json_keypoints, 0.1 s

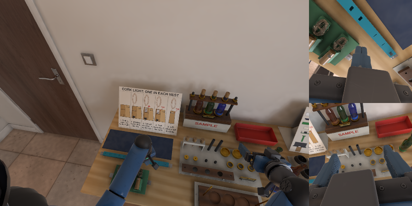R 453 -327 362, 82 0 -57, 0 -100 0, 94. L 432 117 91, 2 -3 -100, 59 -80 4, 0. Base. Camera 109 15 927, 67 12 -73, 18 -98 0
{"right": {"points": [354.3, -327.5, 430.6, 452.6, -270.4, 361.8, 452.6, -384.4, 361.7]}, "left": {"points": [429.3, 121.0, 210.7, 437.9, 109.1, 91.2, 426.0, 125.1, 90.4]}, "base": [0.0, 0.0, 0.000]}

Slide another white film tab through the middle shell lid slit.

{"right": {"points": [354.2, -327.6, 430.6, 452.5, -270.6, 361.8, 452.5, -384.6, 361.7]}, "left": {"points": [397.0, 160.0, 212.2, 411.3, 150.7, 93.0, 394.2, 161.1, 91.9]}}
